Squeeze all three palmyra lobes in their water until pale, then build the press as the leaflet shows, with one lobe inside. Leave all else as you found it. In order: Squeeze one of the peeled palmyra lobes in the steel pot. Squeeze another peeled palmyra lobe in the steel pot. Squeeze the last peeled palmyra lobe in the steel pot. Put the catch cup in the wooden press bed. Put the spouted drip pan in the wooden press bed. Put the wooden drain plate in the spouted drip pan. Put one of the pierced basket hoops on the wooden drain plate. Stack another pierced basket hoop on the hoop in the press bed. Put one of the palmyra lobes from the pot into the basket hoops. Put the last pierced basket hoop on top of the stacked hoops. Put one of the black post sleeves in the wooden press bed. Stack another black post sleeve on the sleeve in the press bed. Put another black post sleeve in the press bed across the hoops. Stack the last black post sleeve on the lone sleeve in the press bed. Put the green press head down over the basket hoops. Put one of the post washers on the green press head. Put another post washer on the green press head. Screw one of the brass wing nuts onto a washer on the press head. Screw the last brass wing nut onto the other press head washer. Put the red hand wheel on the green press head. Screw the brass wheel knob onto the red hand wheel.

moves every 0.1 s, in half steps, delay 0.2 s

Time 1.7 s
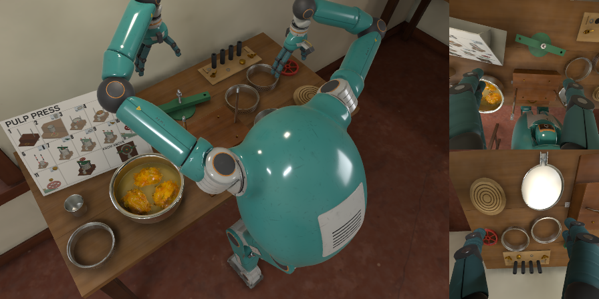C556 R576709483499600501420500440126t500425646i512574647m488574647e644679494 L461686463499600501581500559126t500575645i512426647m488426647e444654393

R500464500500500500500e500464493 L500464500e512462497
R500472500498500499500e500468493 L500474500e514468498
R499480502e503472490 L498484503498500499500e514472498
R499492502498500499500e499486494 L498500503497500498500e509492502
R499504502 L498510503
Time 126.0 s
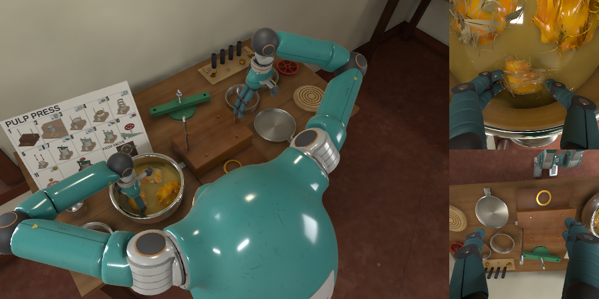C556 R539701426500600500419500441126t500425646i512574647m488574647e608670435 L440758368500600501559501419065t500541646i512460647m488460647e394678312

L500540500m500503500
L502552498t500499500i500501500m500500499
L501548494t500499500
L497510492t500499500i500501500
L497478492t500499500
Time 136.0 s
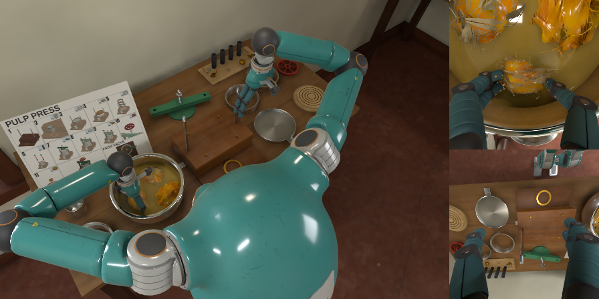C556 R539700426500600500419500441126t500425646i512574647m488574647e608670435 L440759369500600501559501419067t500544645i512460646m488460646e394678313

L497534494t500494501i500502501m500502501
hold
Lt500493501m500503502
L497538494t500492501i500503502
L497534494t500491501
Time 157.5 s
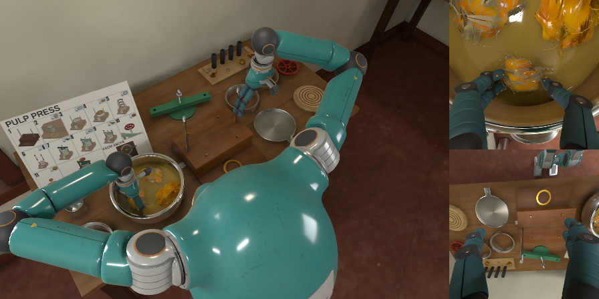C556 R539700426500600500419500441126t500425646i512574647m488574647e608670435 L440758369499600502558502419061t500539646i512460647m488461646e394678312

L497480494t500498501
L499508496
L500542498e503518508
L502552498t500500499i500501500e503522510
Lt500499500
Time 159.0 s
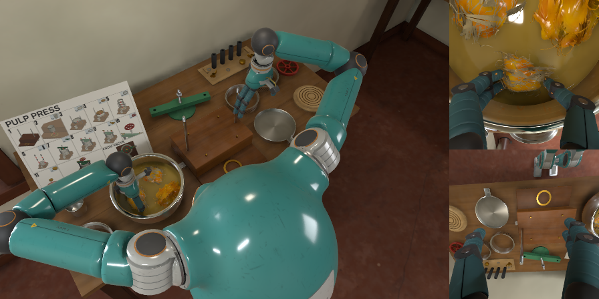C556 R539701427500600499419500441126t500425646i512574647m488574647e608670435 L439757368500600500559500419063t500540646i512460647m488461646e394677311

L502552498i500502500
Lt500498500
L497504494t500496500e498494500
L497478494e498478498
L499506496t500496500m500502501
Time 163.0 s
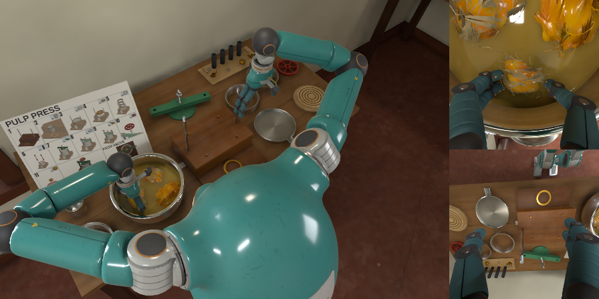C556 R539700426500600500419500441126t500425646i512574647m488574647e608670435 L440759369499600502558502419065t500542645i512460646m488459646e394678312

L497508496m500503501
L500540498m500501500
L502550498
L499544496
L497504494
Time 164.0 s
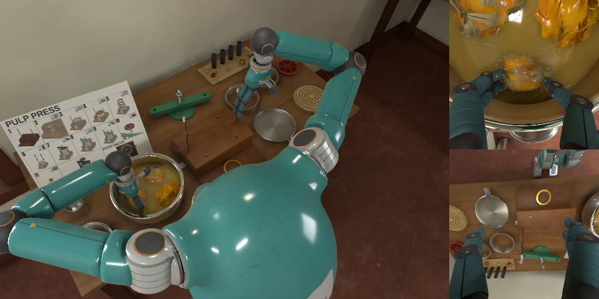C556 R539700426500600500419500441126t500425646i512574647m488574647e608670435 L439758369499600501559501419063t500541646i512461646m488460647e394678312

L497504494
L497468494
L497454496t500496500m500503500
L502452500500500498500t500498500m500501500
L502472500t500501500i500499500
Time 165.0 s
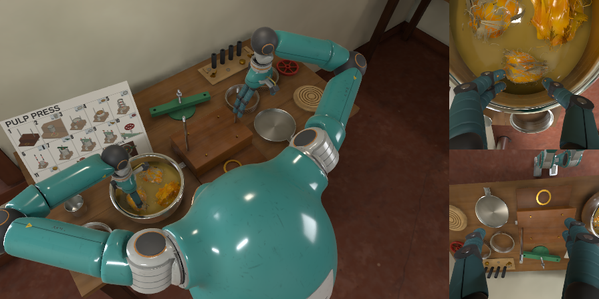C556 R539700427500600500419500441126t500425646i512574647m488574647e608670435 L439750368501600500559500419061t500540646i512462647m488461647e394673311

hold
hold
hold
hold
hold
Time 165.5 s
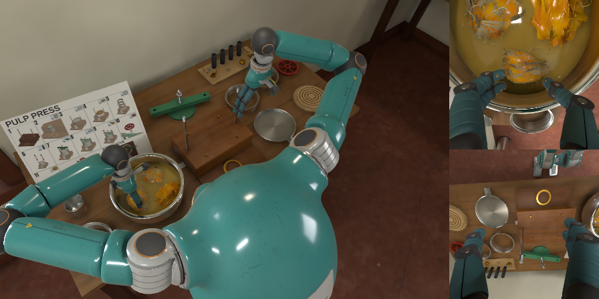C556 R539700426500600500419500441126t500425646i512574647m488574647e608670435 L439750368500600500559500419062t500540646i512462647m488461647e394673311

hold
hold
hold
hold
hold
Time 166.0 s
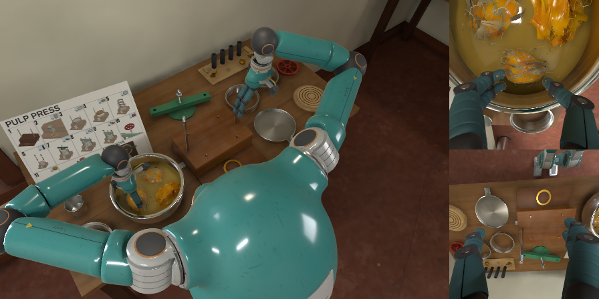C556 R539700426500600500419500441126t500425646i512574647m488574647e608670435 L439750368501600500559500419062t500540646i512462647m488461647e394673311

hold
hold
L500520500
L500538500500500502500
L500548500
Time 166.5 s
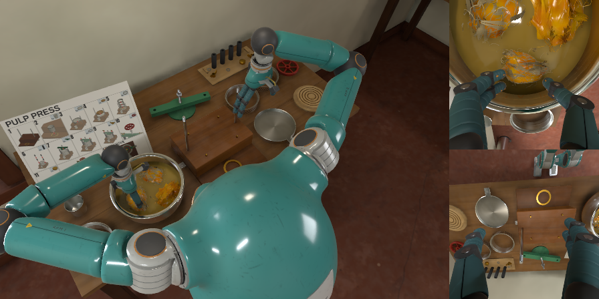C556 R539700426500600500419500441126t500425646i512574647m488574647e608670435 L439751368500600500559500419062t500540646i512462647m488461647e394674311

L500544500
L500540500
L499542496
L499540496t500498500
Lt500496500i500500501
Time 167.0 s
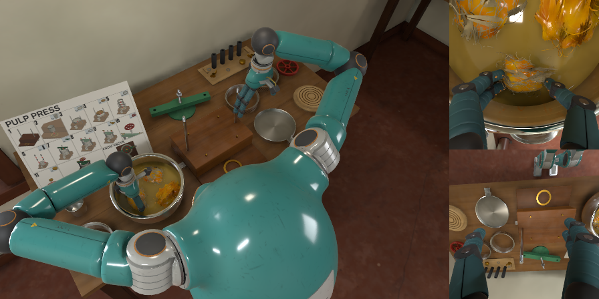C556 R539700426500600500419500441126t500425646i512574647m488574647e608670435 L440758369499600502559502419066t500543645i512461646m488460646e394678312

hold
Lt500495501
Lt500494501i500501502
L497534494m500503501
L497536494t500493502
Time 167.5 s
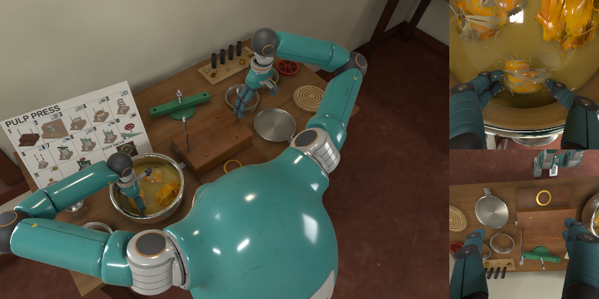C556 R539701426500600500419500441126t500425646i512574647m488574647e608670435 L440759369499600502559502419066t500543644i512460645m488459646e394679312

L497534494m500504502
L497502494t500492502i500502503
L497476494e500478498
L498504498t500493501i500503502m500505501
L500542500t500495500m500503500
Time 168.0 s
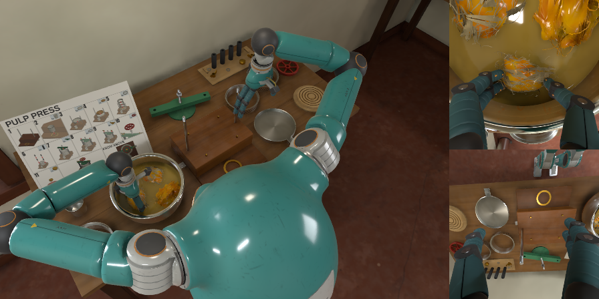C556 R539701426500600500419500441126t500425646i512574647m488574647e608670435 L439756368500600500559501419062t500539646i512460648m488461648e394677312

L501554496t500499499i500502499m500500499
L499550494
L497512494t500498500
L499478492t500498501
L499504496t500499501i500504501
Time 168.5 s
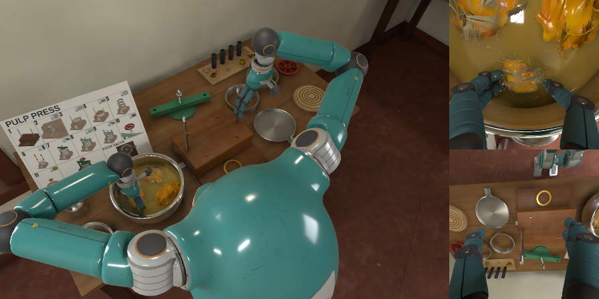C556 R539701426500600500419500441126t500425646i512574647m488574647e608670435 L440758369499600502559502419062t500539645i512459646m488460646e394678312

L500540500
L502552498t500501500i500501500
L499548494m500501500
L497510492t500500501i500502501
L497478492t500499501m500502501e498480498
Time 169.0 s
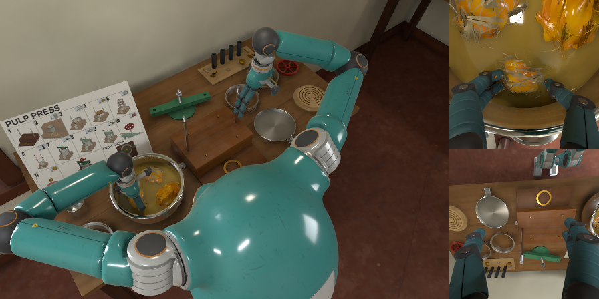C556 R540700426500600500419500441126t500425646i512574647m488574647e608670435 L440759369499600502559502419064t500540645i512460646m488459646e394679312

L499504496i500503501
L502538498i500503501
L501550496i500501500
L499546494
L497510492i500502501
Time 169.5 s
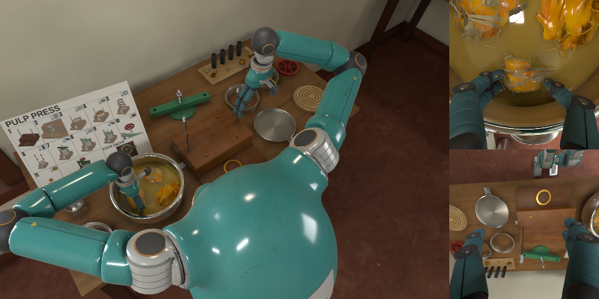C556 R539700426500600500419500441126t500425646i512574647m488574647e608670435 L440759369499600502559502419065t500542645i512460646m488460646e394678312

L497478492
L499502496t500498501i500503502m500503501
L502538498i500503501
L502550498i500501500m500501500
L499546494
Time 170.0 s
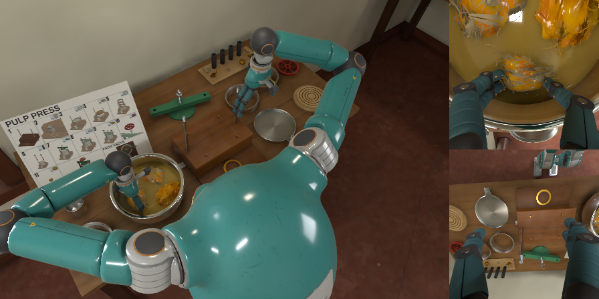C556 R539700426500600500419500441126t500425646i512574647m488574647e608670435 L439758369499600501559502419064t500541646i512460647m488460646e394678312

L497510494i500502501
L497478492i500503501e500478498
L499502496m500503501
L500538498t500498500i500503501m500502501
L502552498t500499500i500501501m500500501
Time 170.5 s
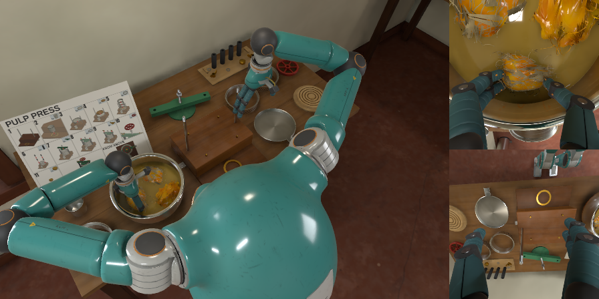C556 R539700427500600500419500441126t500425646i512574647m488574647e608670435 L439757368499600501559501419062t500540646i512461646m488461646e394677312

L499546494t500498500
L497510492
L497478492
L499502496t500497501i500503501m500503500
L500538500t500498501
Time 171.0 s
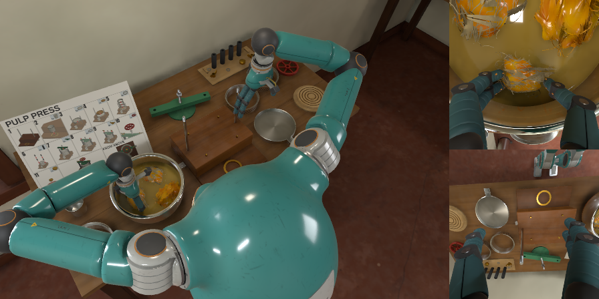C556 R539701427500600499419500441126t500425646i512574647m488574647e608670435 L439757368500600501559501419063t500540645i512460647m488460647e394677312

L502550498t500499500m500501499
L499546494t500499500m500501500
L497510492
L497478492t500497501
L497502496m500503501
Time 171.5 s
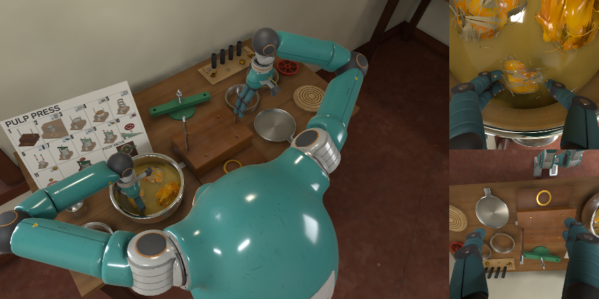C556 R539701426500600500419500441126t500425646i512574647m488574647e608670435 L440758368499600502559502419065t500541645i512459646m488459646e394678312

L500538500t500498501i500504501
L502550498t500499500i500502500m500501500e503522510
L499546494
L497510492t500497501
L497476492
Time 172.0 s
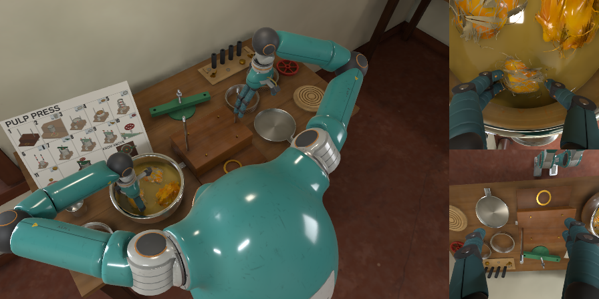C556 R540700426500600500419500441126t500425646i512574647m488574647e608670435 L440759369499600502559502419065t500542645i512460646m488459645e394678313

L497502496m500503501
L500538500t500498501i500503501m500501501
L502550498t500499500i500501500
L499546494
L497510494i500502501
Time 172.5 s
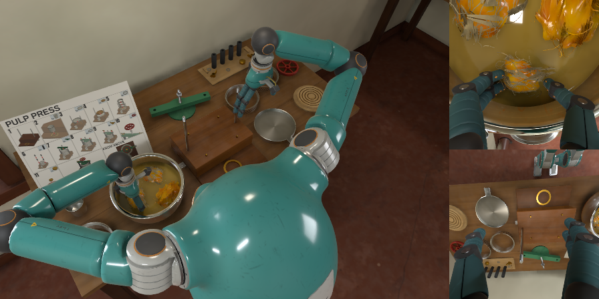C556 R539700426500600500419500441126t500425646i512574647m488574647e608670435 L440759369499600502559502419064t500541646i512460646m488460646e394678312

L497478494
L497502496
L500538498
L502550498i500501500
L499546496
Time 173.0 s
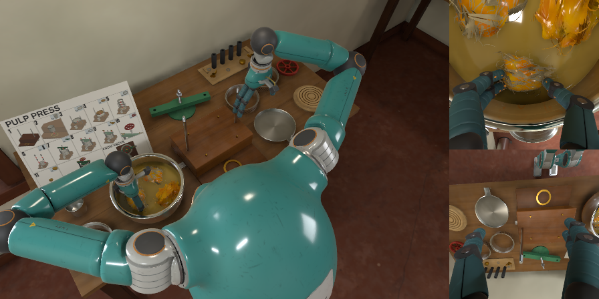C556 R539700426500600500419500441126t500425646i512574647m488574647e608670435 L439758369499600501559502419063t500541645i512460646m488460647e394678312

L497510494i500502501e498496500
L497478492i500503502m500503501
L497502496
L500538500
L502550498
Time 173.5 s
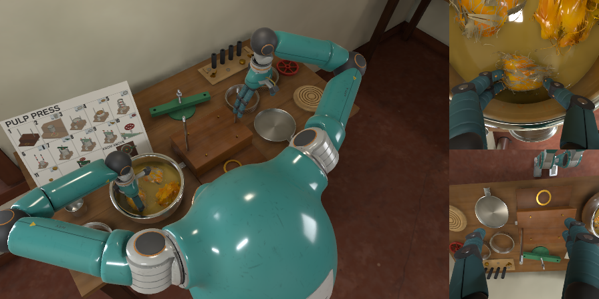C556 R539700427500600500419500441126t500425646i512574647m488574647e608670435 L439757368500600501559501419062t500540646i512461647m488461647e394677312

L499546494m500501500
L497510492
L497478492
L499502496t500497501i500503501m500503501
L500538500m500502500
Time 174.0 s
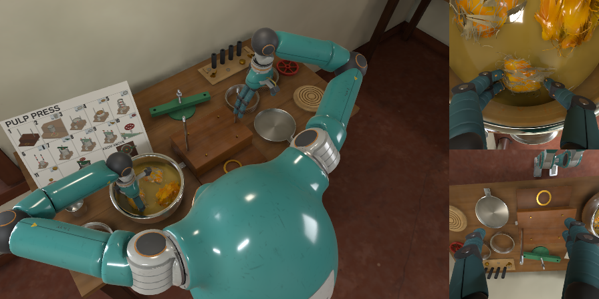C556 R539701427500600499419500441126t500425646i512574647m488574647e608670435 L439757368500600501559501419063t500540646i512460647m488460646e394677312

L500550498t500499500m500501500
L499546494i500502500m500501500
L497510494
L497478492e498478498
L497502496i500503501m500502501
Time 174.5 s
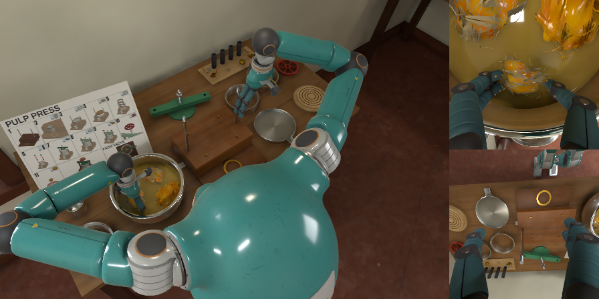C556 R539701426500600500419500441126t500425646i512574647m488574647e608670435 L440758369499600501559502419064t500541645i512460646m488460646e394678312

L500538500t500498501i500503501
L502550498t500499500
L499546494i500502501
L497510494
L497470492
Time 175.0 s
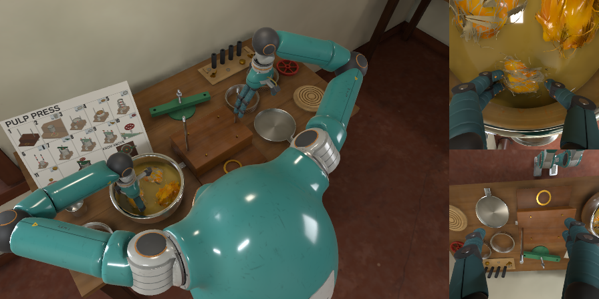C556 R540700426500600500419500441126t500425646i512574647m488574647e608670435 L440759369499600502559502419065t500542645i512460646m488459646e394678313

L499454496t500497501m500503501
L500452500m500501501
L500470500t500501500i500499500
Lm500499500
hold
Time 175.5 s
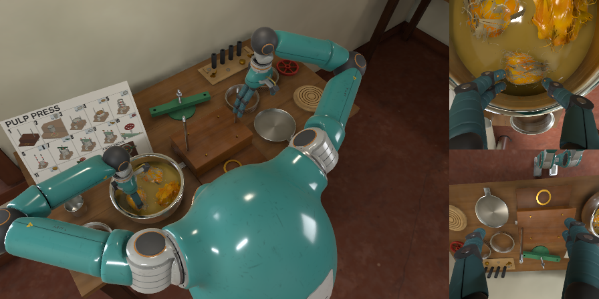C556 R539700426500600500419500441126t500425646i512574647m488574647e608670435 L439750368500600500559501419060t500538646i512462647m488461647e394673311

hold
hold
hold
hold
hold
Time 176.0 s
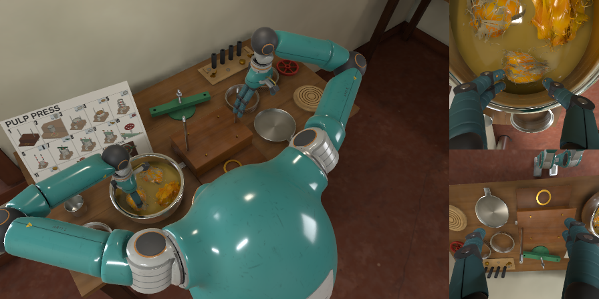C556 R539700426500600500419500441126t500425646i512574647m488574647e608670435 L439750368500600500559500419062t500540645i512461647m488461647e394673311

hold
hold
hold
hold
hold
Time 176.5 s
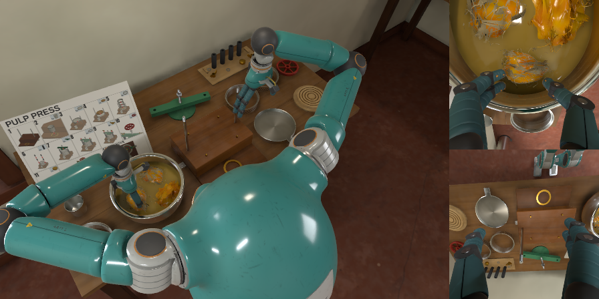C556 R539700426500600500419500441126t500425646i512574647m488574647e608670435 L439750368500600500559500419062t500540645i512461647m488461647e394673311

hold
hold
hold
hold
hold
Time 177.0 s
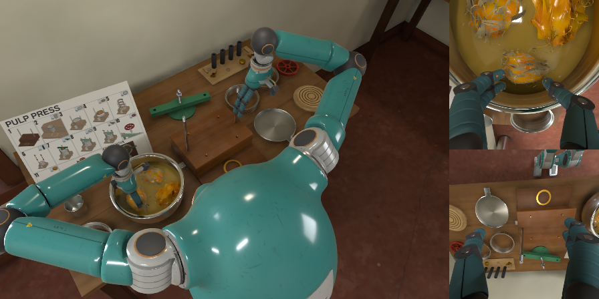C556 R539700426500600500419500441126t500425646i512574647m488574647e608670435 L439750368500600500559500419062t500540645i512461647m488461647e394673311

L500520498
L500538498
L498546500
L498544500500500498500
L500540498e503516506
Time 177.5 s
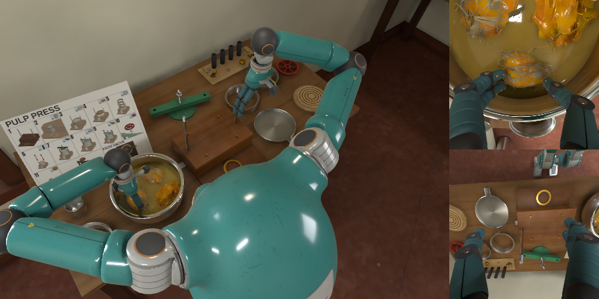C556 R539700426500600500419500441126t500425646i512574647m488574647e608670435 L439756368500600500559500419062t500540645i512461647m488461647e394677312

L499542496
L499540496m500501500
Lt500497501
Lm500502501
Lt500496501m500503501
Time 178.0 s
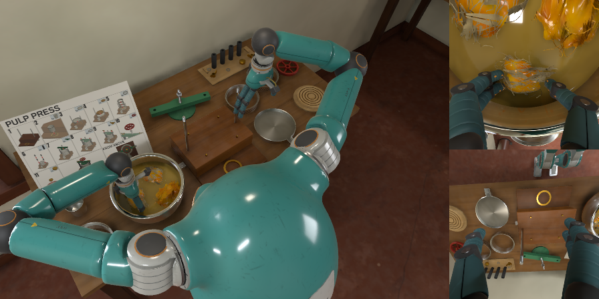C556 R539701426500600500419500441126t500425646i512574647m488574647e608670435 L439759369500600502559501419066t500543645i512460646m488459646e394678312

Lt500495501i500502501
Lt500494502i500502502
L497538494i500503502
L497534494t500494502m500504502
L499504492t500493501
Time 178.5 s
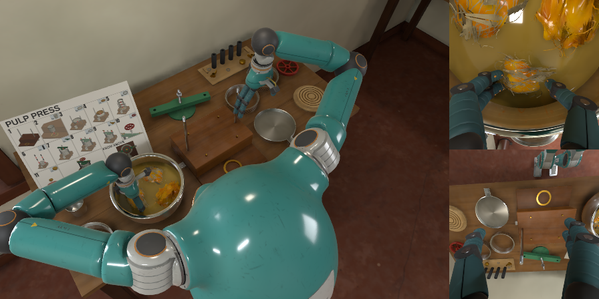C556 R539700426500600500419500441126t500425646i512574647m488574647e608670435 L439759369500600502558501419066t500543645i512460646m488459646e394678312

L499478492t500492501i500503502
L497504496m500505501
L500540500
L502554498498500500500m500501499
L499550496t500496500
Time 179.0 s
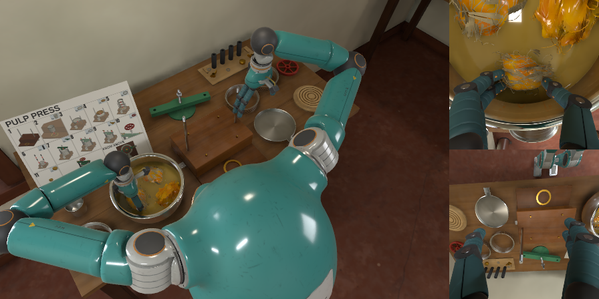C556 R539700426500600500419500441126t500425646i512574647m488574647e608670435 L439758368500600501559501419061t500539646i512461647m488462647e394677312

L499512494t500495500
L496502503500500500500m500500501
Lt500496499
Lm500500501
hold
